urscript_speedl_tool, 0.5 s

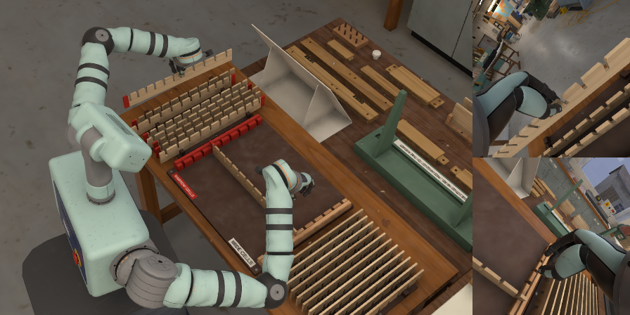R 174 1433 999, -1 100 0, 80 1 60, 19, tips 12 24 105, 18 55 105, 3 55 105. L -201 1461 1529, 1 100 -1, 60 -1 -80, 2, tips 12 -31 104, 18 -45 106, 4 -46 105. Base. Camera 1585, 0 78 62, 100 0 0

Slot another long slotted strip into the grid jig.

speedl(in_tool([-0.001, -0.002, -0.001, 0.00, 0.00, 0.00]), a=5) # right
rq_move(194) # right
set_thumb([0.000, 0.000, 0.000]) # right
set_index([0.000, 0.000, 0.000]) # right
set_middle([0.000, 0.000, 0.000]) # right
speedl(in_tool([-0.001, 0.113, -0.007, 0.01, 0.01, 0.36]), a=5) # left
rq_move(255) # left
set_thumb([0.000, 0.000, 0.000]) # left
set_index([0.000, 0.000, 0.000]) # left
set_middle([0.000, 0.000, 0.000]) # left
set_base([0.000, 0.000, 0.000])
